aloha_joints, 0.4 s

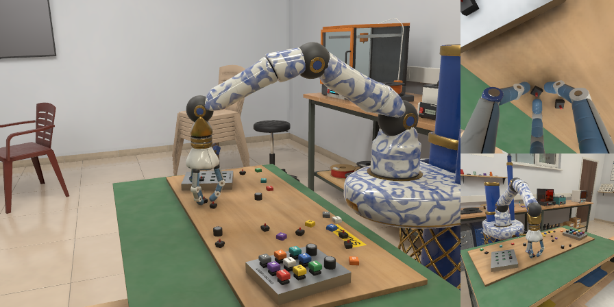R joints -3 51 -16 67 13 63 -123, 645 -58 29, 0 -1 -100, -33 94 -1, 28, tips 0 -22 146, 19 11 146, -19 11 147. Torso joints 494. Base. Camera 892 1092 462, -27 -93 -25, -96 28 -4
[-0.053, 0.899, -0.275, 1.176, 0.234, 1.091, -2.140, 0.20, 0.000, -0.022, 0.146, 0.019, 0.011, 0.146, -0.019, 0.011, 0.147, 0.494, 0.000, 0.000, 0.000]

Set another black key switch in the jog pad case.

[-0.053, 0.901, -0.273, 1.179, 0.235, 1.085, -2.140, 0.13, 0.000, -0.018, 0.146, 0.015, 0.009, 0.146, -0.014, 0.008, 0.146, 0.494, 0.000, 0.000, 0.000]
